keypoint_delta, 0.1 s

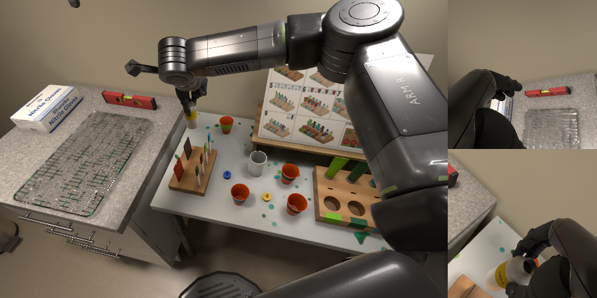R -101 397 491, 0 100 1, 6 -1 100, 29, tips 15 24 125, 24 68 125, 6 67 125, -10 42 56, -22 42 51. L -260 104 454, 0 100 0, 29 0 -96, 96, tips 15 12 123, 21 -106 124, 4 -106 125, -13 -107 122, -28 -104 102. Base. Head -17 50. Camera 617, 0 77 64, 100 0 0

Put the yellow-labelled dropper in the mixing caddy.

R503473479502500513500501483t501524493i498489497m500489496r500500500l501499500 L500500500500501500500501500 B500500500 E500500
